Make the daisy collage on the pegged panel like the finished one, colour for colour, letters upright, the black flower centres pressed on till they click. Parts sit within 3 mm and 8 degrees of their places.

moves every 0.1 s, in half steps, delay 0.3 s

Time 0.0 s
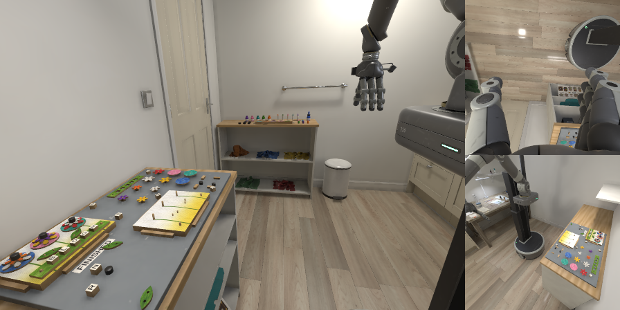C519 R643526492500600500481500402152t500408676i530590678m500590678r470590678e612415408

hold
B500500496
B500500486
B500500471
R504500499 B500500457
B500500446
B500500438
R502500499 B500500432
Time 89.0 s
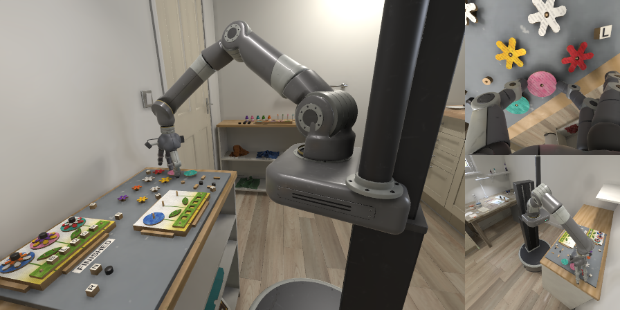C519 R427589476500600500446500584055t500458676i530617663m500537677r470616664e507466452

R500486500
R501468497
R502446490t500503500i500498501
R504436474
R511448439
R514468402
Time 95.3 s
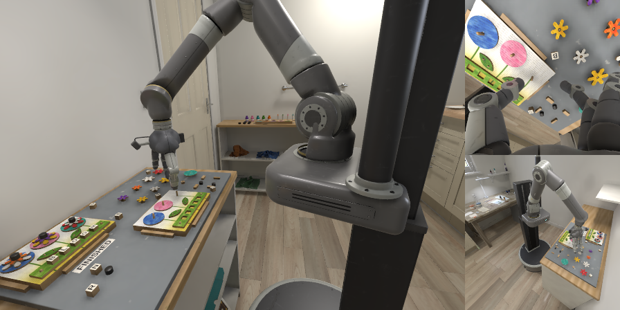C519 R441575429500600500454500589071t500452676i530622659m500546678r470625657e517442429

R513502610502514499500
R511504602500512500500
R510508589500510500500
R508518573502506499500
R505528552503504501500e498524531
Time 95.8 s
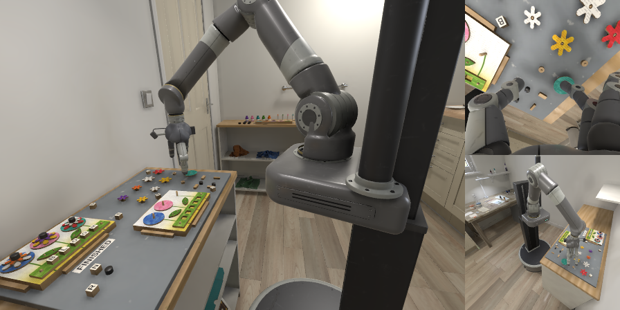C519 R445575456500600500466501594071t500452676i530622659m500546678r470625657e520444437

R503530532
R504528514
R500518504
R499508498
hold
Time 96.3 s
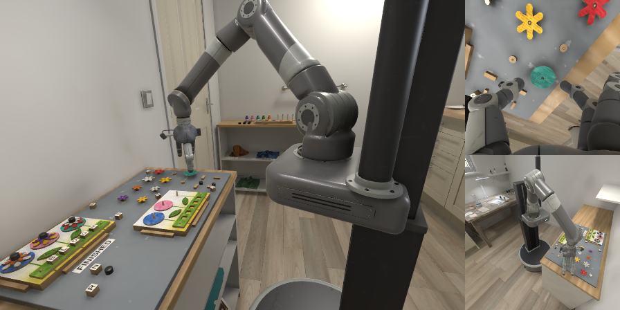C519 R447581472500600500470500596071t500452676i530622659m500546678r470625657e520450446

hold
hold
hold
hold
hold
R500510500
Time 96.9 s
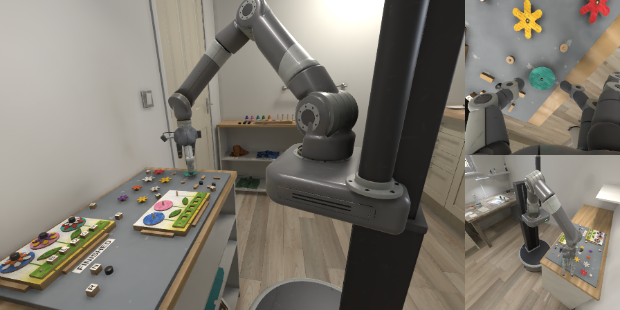C519 R447583472500600500470500595071t500452676i530622659m500546678r470625657e520451446

R500520500
R500524500499500498500
R502522499
R502518499
R500512500
hold
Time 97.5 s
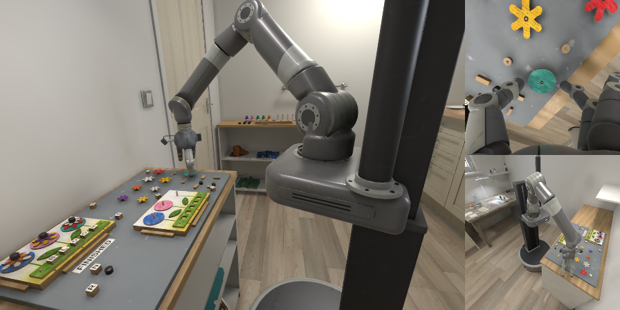C519 R447587472501600500470500595071t500452676i530622659m500546678r470625657e518453448

R500502500
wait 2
Rt500508500i500502498m500492500
Rt500502500m500498500
Rt500503500i500499500m500495500r500497502
Rt500503500i500498502m500495500r500495504
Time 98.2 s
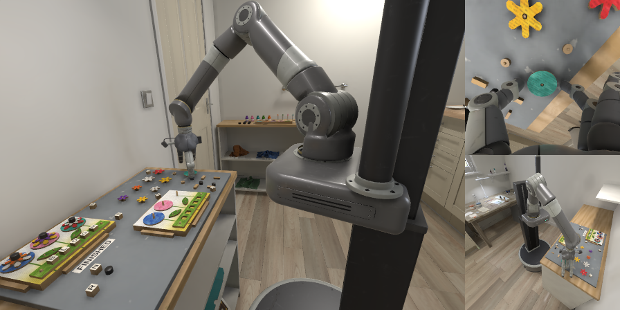C519 R447589471501600500470500596071t500452676i530622659m500546678r470625657e517454448

Ri500498502r500495504
Ri500499500m500495500r500492506
Rt500503499i500499500m500495499r500492506
Ri500498501m500495499r500493505
Rt500503500i500494504
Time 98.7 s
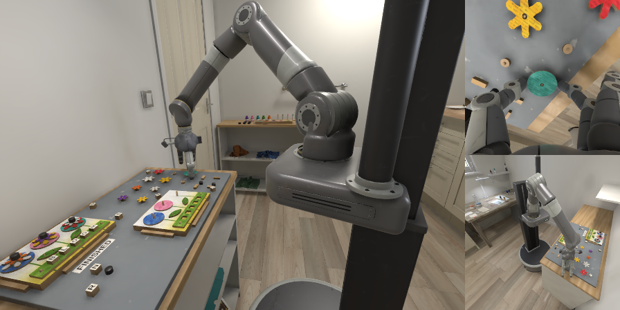C519 R447589472500600500470500596061t500457676i530618663m500541678r470620661e517454448

hold
hold
R500488500m500496500
R499472498
R499450494
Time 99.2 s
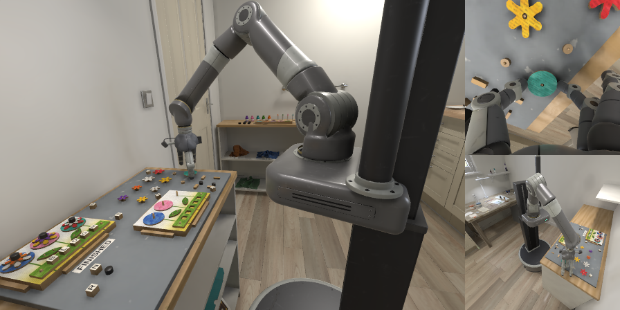C519 R447589471501600500470500596057t500458676i530612667m500539678r470611667e517454448

R500440485
R499448452
R498464416
R499480392e504468455
R499492387e500476459
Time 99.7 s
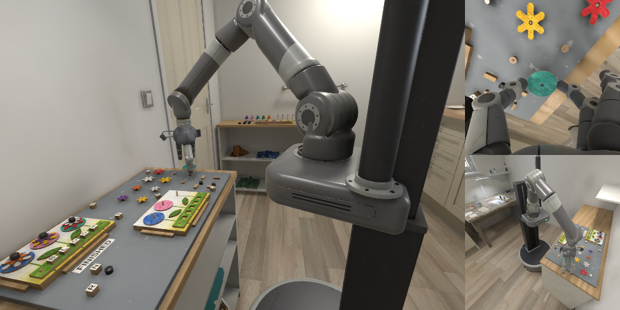C519 R447578469500600500471500596057t500458676i530611667m500538678r470611667e521447442

R499500387
R500502389
R499502398
R499506411
R500516430
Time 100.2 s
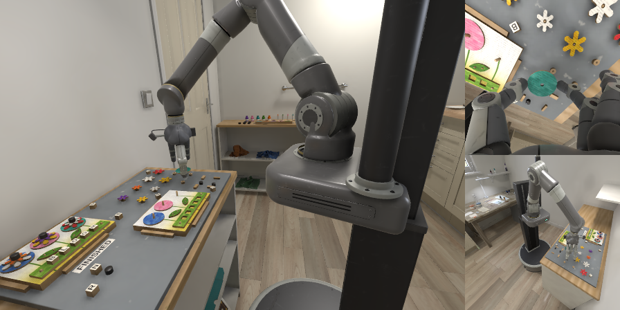C519 R446575439501600500470500596057t500458676i530611667m500538678r470611667e520440429

R499524448
R500526470
R500522485
R500512496
hold
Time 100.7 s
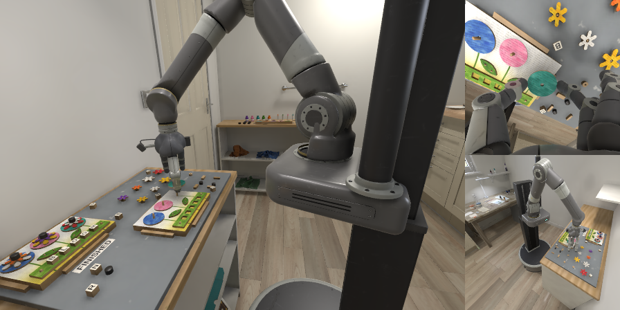C519 R446578420501600500470500596057t500458676i530611667m500538678r470611667e516440424

hold
R500500500
hold
hold
hold
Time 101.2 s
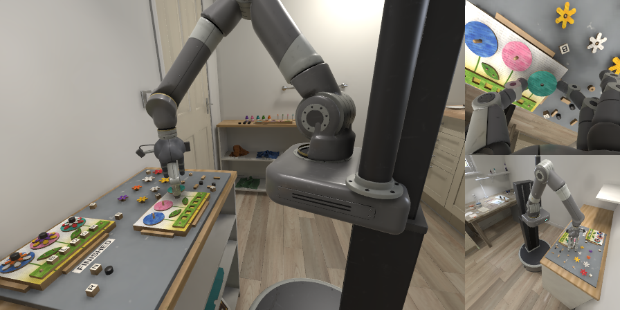C519 R446581418501600500470500596057t500458676i530611667m500538678r470611667e514441424

R500502500
hold
R500504500
R500504500
R500506500
R500508500
R500508500
R500508500
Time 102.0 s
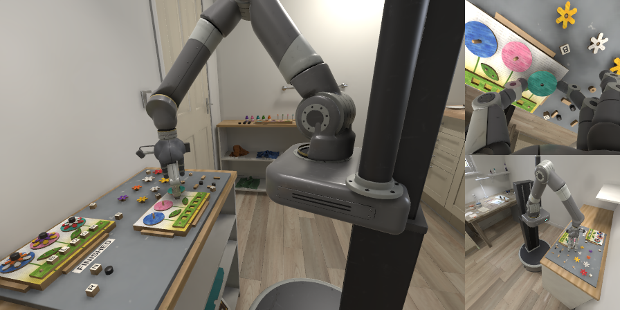C519 R446582418501600500470500595057t500458676i530611667m500538678r470611667e513441424

R500508500e497504508
R500508500e497504508
Re499502503
hold
Rt500504499m500496499
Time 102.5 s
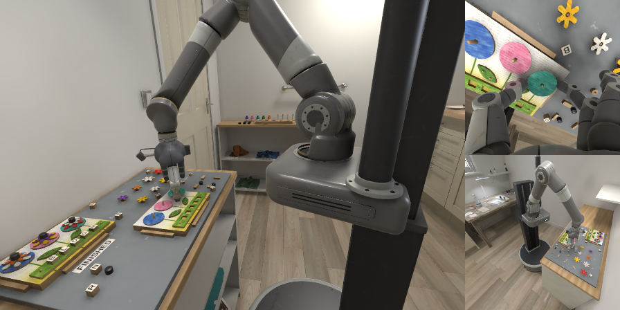C519 R445584418501600500470500596057t500458676i530611667m500538678r470611667e512442425

hold
Rt500503500m500497500
Rt500501500m500499500
Rt500499500m500501500
Rt500497500m500502500
Rt500496500m500503500
Rt500496500m500504500
hold
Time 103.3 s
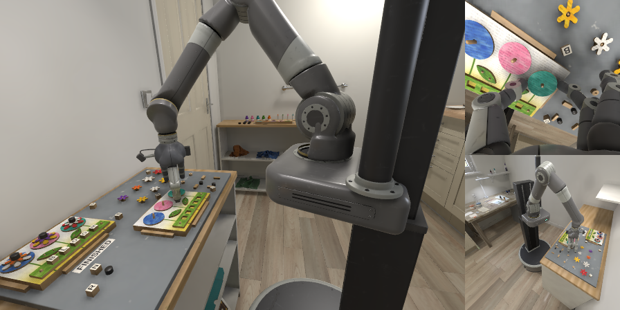C519 R445584418501600500470500595058t500458676i530611667m500539678r470611667e512443425

Rm500503500
Rm500503500
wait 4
R500494500
R500486500m500500501
R500478500i500506496r500505496
R502474499i500510493m500499500r500509493
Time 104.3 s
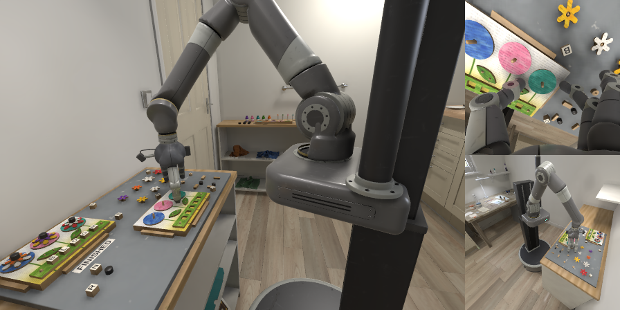C519 R445584418501600500470500596067t500454676i530611667m500544678r470611667e512443425

R500482500i500510492r500510492
Ri500507494r500508494
Ri500505496r500505496
Rr500503498
R499498503t500504500m500496500
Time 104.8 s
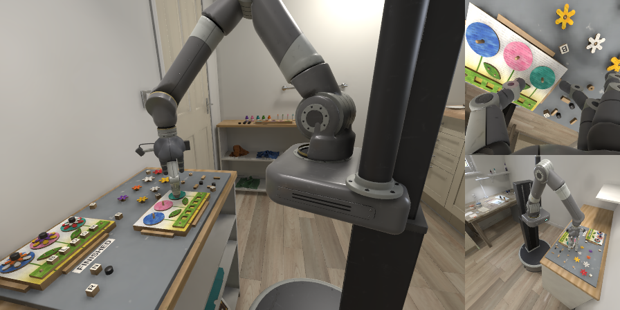C519 R446579418500600500470500596067t500454676i530619661m500544678r470619661e515440424

R491486510t500505500m500495500
R479474522t500505500m500495500
R457474542t500505500m500495500
R438484559t500501500m500498500
R421496575t500503499i500498502m500495499r500498502e464542542
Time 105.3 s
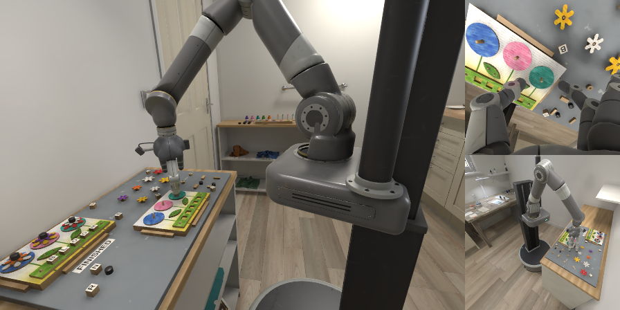C519 R445578419501600500470500595062t500456676i530625657m500541678r470625657e515440424

R412500584501500502500t500502500i500500499m500498500r500500499e455552548
R410500589t500503499i500498502m500496499r500498502e453558542
R412500588t500501500i500501498m500499500r500501499
R419504581t500503500i500501499m500496500r500500499
R426508571t500501501i500505496m500501501r500504496
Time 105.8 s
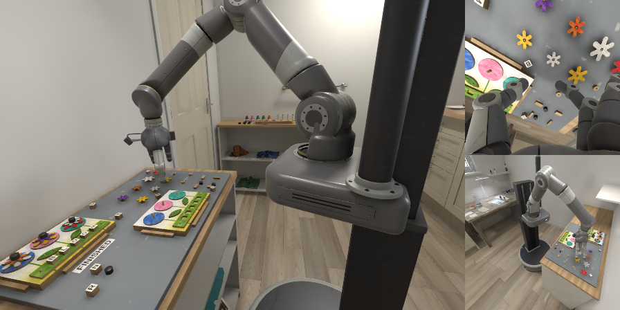C519 R427575436501600500470501596052t500461676i530623659m500535678r470623659e508449433

R441520556i500503497
R458532540i500504496r500505496
R476534521i500502498r500505496
R491526508
R499514503
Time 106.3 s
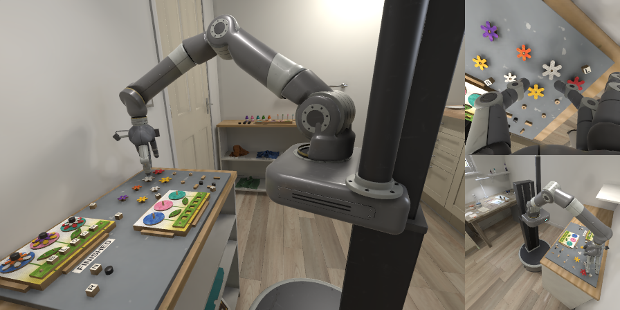C519 R407577457501600499470501596048t500463676i530623659m500534678r470620661e495466440

hold
hold
R500500500
hold
hold
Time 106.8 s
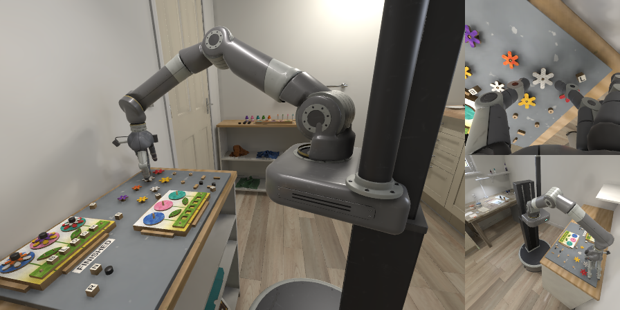C519 R404583460500600500470500596049t500463676i530625657m500535678r470623658e491472441

hold
R500510500
R501520502500498500500
R501524502
R500522500
R500518500
R500512500
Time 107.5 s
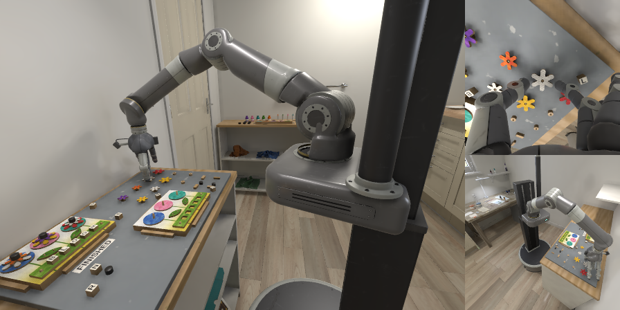C519 R404586461500600500470500595049t500463676i530625657m500535678r470623658e491473442

R500506500
hold
Rm500501500
hold
Rt500505500m500495500
Rt500506500
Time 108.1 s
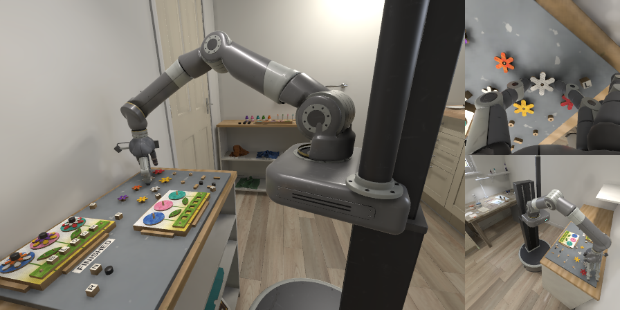C519 R404589461500600500470500595049t500463676i530625657m500535678r470623658e490475442

Rm500495500
Rt500506500m500495500
Rt500502499m500498499r500501499
Rt500504499i500495504m500495499r500499501
Ri500493506r500497503
Ri500493506m500495499r500496503
Ri500493505r500496503
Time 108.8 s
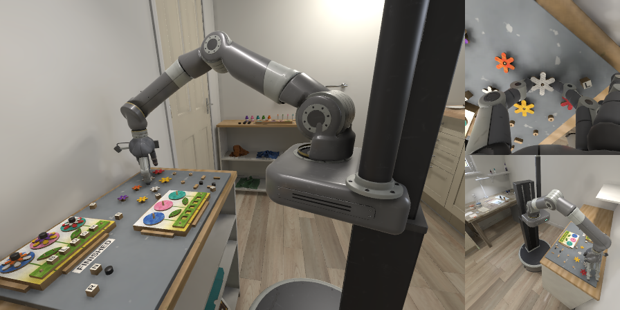C519 R404589461500600500470500595038t500468676i530625657m500529678r470623658e490475442

Ri500493505r500496503
Ri500494504r500494504
R500498500
R500486500r500495503e506496504
R499470498
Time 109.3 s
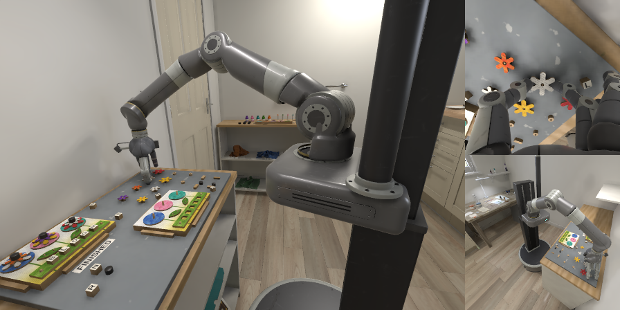C519 R404589461500600500470500595037t500468676i530614665m500529678r470618663e490475442

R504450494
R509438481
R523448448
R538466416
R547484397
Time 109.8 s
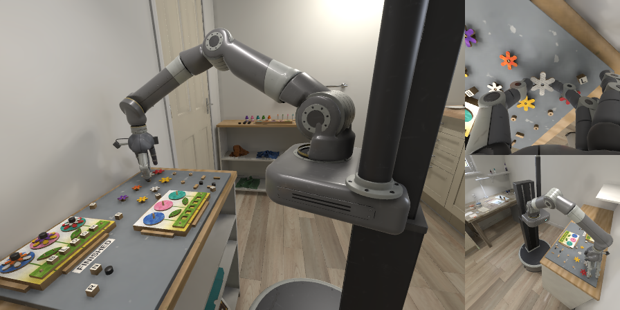C519 R404583460500600500470500595037t500469676i530611667m500529678r470611667e492472442

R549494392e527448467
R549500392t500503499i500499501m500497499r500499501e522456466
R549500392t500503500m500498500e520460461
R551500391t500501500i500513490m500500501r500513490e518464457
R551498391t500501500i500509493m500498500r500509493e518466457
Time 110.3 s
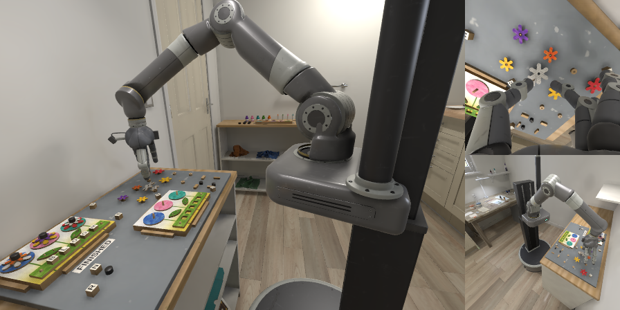C519 R414575438499600501470499595031t500471676i530611667m500525677r470611667e499456433

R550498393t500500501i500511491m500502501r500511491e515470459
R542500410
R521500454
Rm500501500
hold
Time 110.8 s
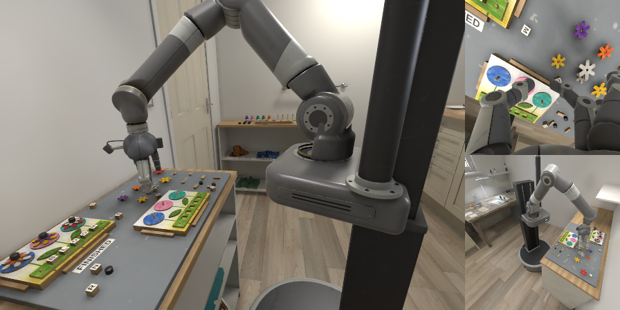C519 R427574408499600501470499595028t500473675i530621660m500524678r470620660e505445421

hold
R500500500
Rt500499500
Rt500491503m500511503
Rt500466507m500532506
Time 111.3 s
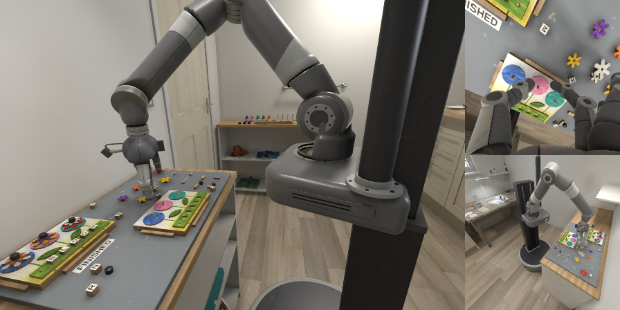C519 R429574402500600500470500595030t500472676i530624657m500526678r470624657e505444419

Rt500448503m500540505
Rt500449497m500549497
Rm500532495
Rt500483495m500522494
Rt500491497
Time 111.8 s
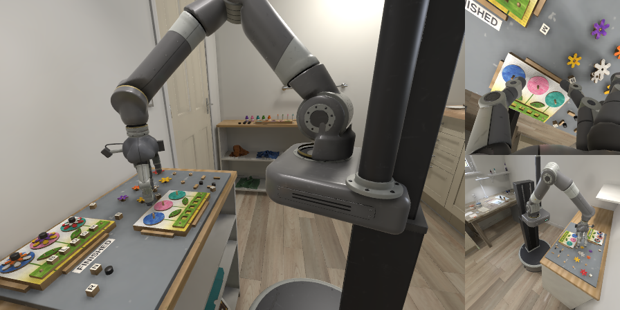C519 R430574402500600500470500595087t500444683i530624657m500554684r470624657e505444419

hold
R499498503500496500500t500500498m500496499
R494492516501478502500t500509499m500488500
R487488530502458504500t500510499m500488500
R485490535501436506500t500510499m500489500
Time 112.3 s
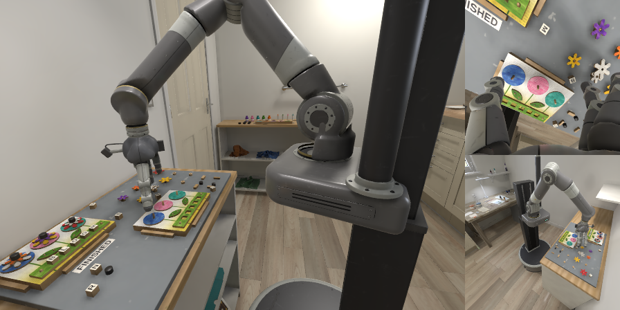C519 R429574402500600500470500595152t500410677i530624657m500590678r470624657e505444419

R485494537499420507500t500508500m500489500
R485496535500414509500t500507500m500489500
R484498533500414509500t500506500m500489500e513520555
R487500530496416506500t500507500m500489500
R488500532496418506500t500507500m500489500
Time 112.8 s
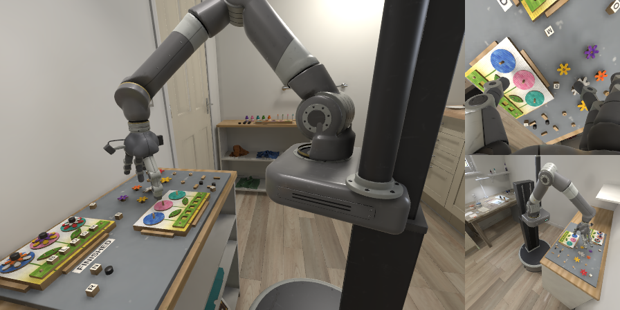C519 R426572409496600499430497571126t500423676i530624657m500572678r470624657e508445425

R487500530494418507500t500508500m500488500e508540569
R487500525493420505500t500509500m500488500e503548568
R488502527493422503500t500509500m500488495e498548555
R487500525494422502500t500509499m500488489e491548545
R487500525494422501500t500509499m500487483e485548537
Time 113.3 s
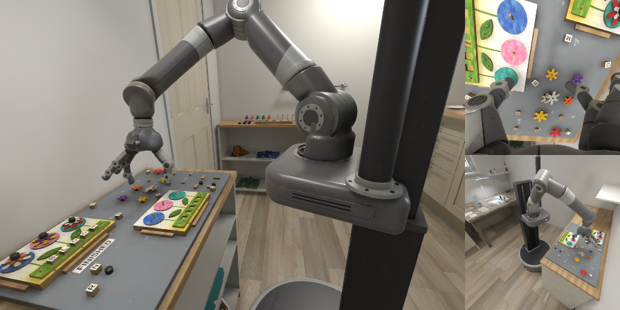C519 R422572418492599490401491490096t500434676i530624657m500553678r470624657e511455445

R488502527493422499500t500509500m500496493
R485502526493424499500t500510499m500497493
R484502524493424499500t500512492
R487502525495424498500t500512488
R485506526494424496500t500512484
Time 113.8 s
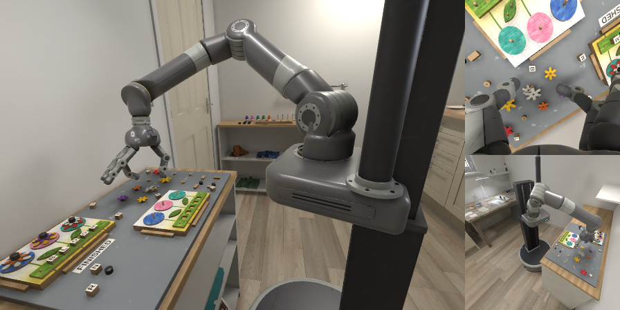C519 R419572425501598481429488431067t500445676i530624657m500535664r470624657e508466453

R483506527496424495500t500507495i500499501m500497499r500499501
R481512528496424495500t500499499i500501500m500499500r500501500e451538478
R482518529498422494500t500500497m500501500e449540472
R487532525499440494500t500500498m500501500e457538475
R491546515501472497500t500500501i500495504m500498499r500496504
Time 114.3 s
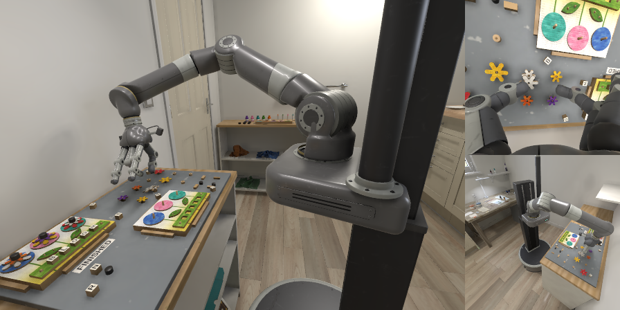C519 R416573432518597482492483402047t500463661i530624657m500534660r470624657e498476452

R495548509t500500499i500499500m500501500r500499500
R499536503i500501499m500501500
R500522500500500500500r500502498
Rt500501499
hold
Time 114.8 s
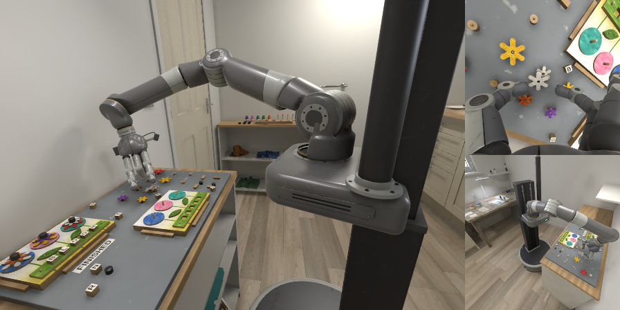C519 R413582438527596489532481407047t500463661i530622659m500533659r470623659e488486449

hold
hold
hold
hold
hold
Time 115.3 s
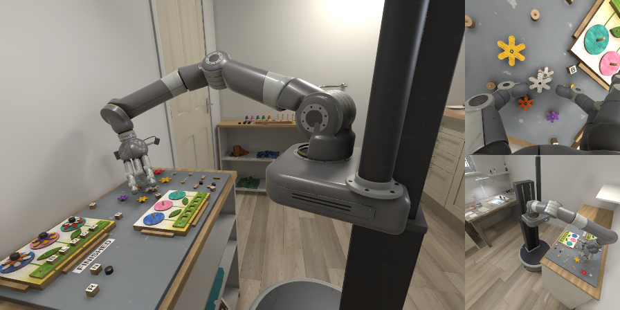C519 R413585438527596489532481407047t500464658i530625657m500534660r470625657e488488449

R500510500503500501500
R500520500
R502524499
R500524500
R500520500
R500514500
hold
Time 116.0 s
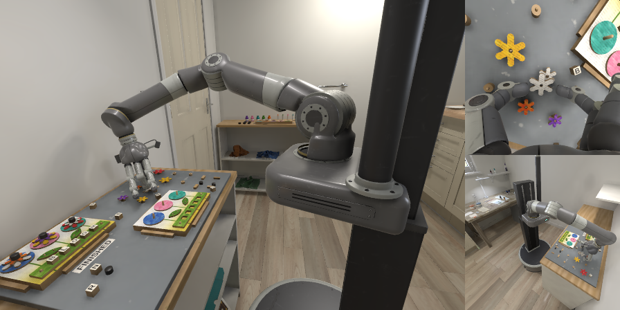C519 R413589438527596491532482407047t500464658i530625657m500534660r470625657e487489449

hold
hold
Rt500507500m500492501
Rt500500501i500499501m500499500
Rt500503499i500495505m500495499r500495505
Rt500504499i500500501m500497500r500500501
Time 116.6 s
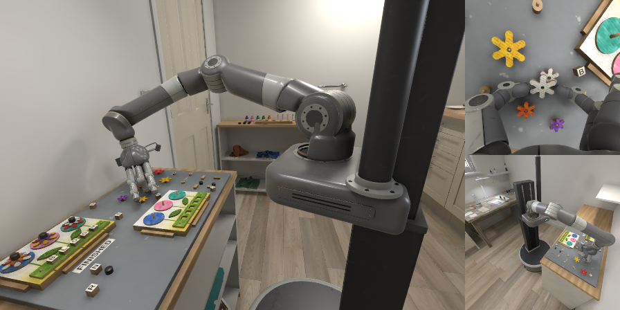C519 R413592438527596490532482407044t500465658i530625657m500533660r470625657e487491449

Rt500506499i500501499m500495500r500501499
Rt500505500m500496501
Rt500500499m500498499r500501499
Rt500501499i500499501m500496498r500499501
Ri500497502r500497503
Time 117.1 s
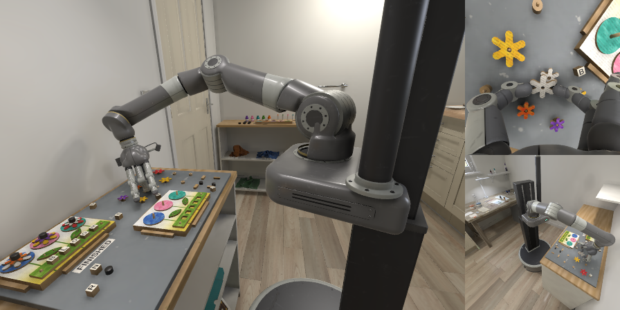C519 R413592438527596490532482407036t500469658i530623659m500529660r470623659e487491449

Rt500502499i500496503m500496499r500496503
Ri500496503r500496503
Ri500493505r500496503
Ri500493505r500494504
hold
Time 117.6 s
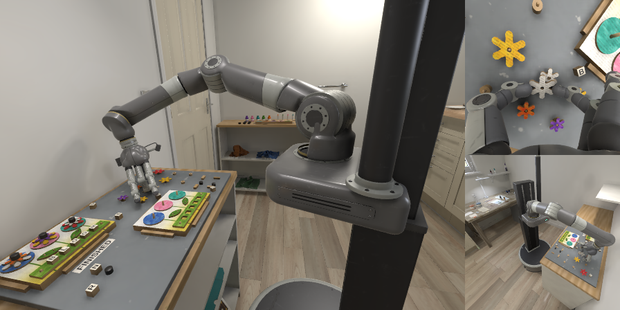C519 R413592438527596490532482407035t500469658i530618663m500527660r470617663e487491449

Ri500495503r500495503
Rr500495503
hold
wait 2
R500496500t500503499i500498501m500495498r500498501
R500490500i500496503r500496502
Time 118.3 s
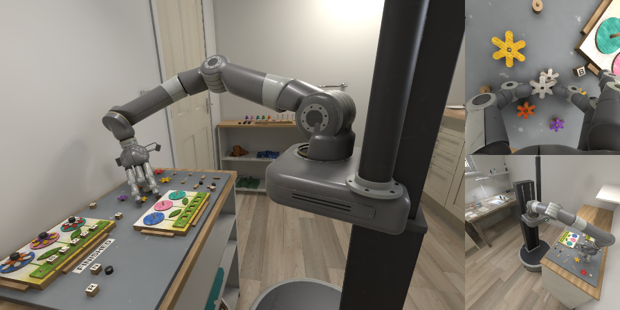C519 R413592438527596490532482407035t500469658i530608669m500527660r470608669e487491449

R500484500i500495503r500495503
R502482499i500495503r500495503
R502480499i500496502
R500478500
R498476501
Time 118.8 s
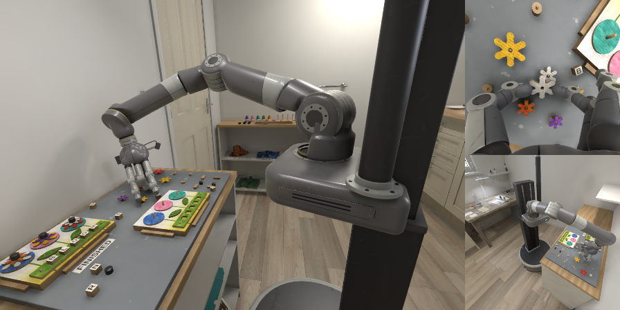C519 R413589438527596490532482407035t500469658i530604672m500527660r470604672e487489449

R500478500
R500486500i500499501r500498501
hold
hold
hold
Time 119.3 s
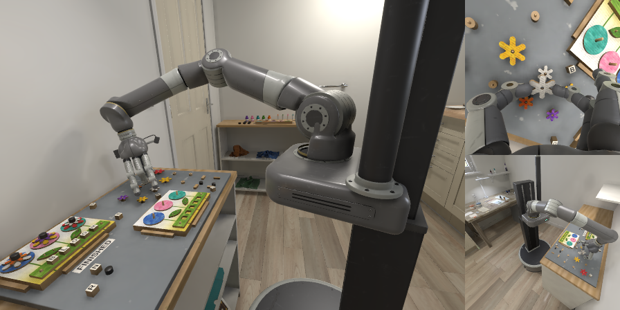C519 R413583438527596490532482407035t500469658i530601673m500527660r470601673e488486448

R503488497e507496506
R506476489
R516472471502500504500
R524474450501502508500
R535482430500504511500
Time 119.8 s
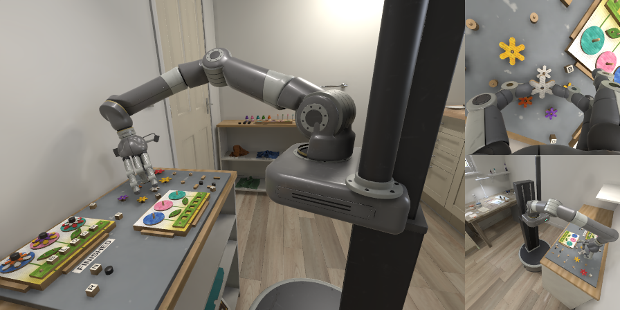C519 R413582437527596490532482407035t500469658i530601674m500527660r470600674e488485448

R541492415502506514500
R547496403502506519500e545458513
R550496400502506519500e543460510
R551498402502506519500e536458498
R547500403502506519500e528460490
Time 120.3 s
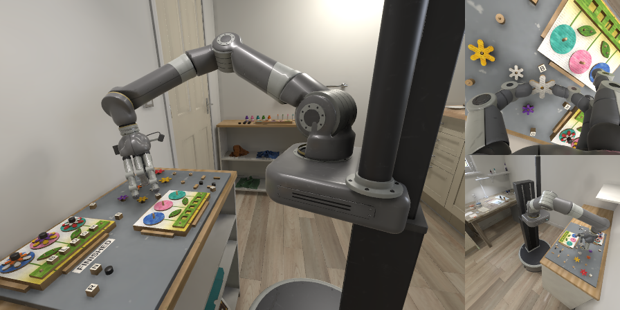C519 R422577416514599492531488406035t500469658i530601674m500527660r470600674e499472451

R544504411501504517500e518468486
R537508423501504513500e505476482
R528514440500504509500
R522522456
R513524475499500503500
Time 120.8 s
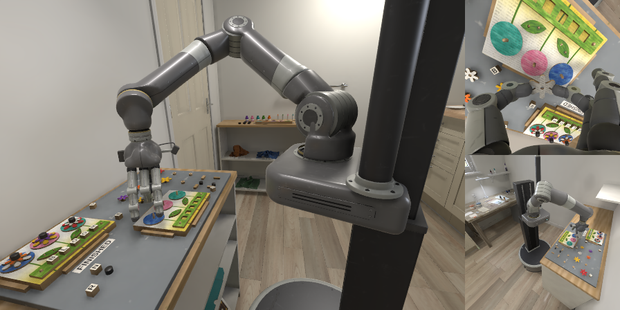C519 R433578393499600495527496404035t500469658i530601674m500527660r470600674e505463448

R503522488
R503512497
hold
R501500502
hold
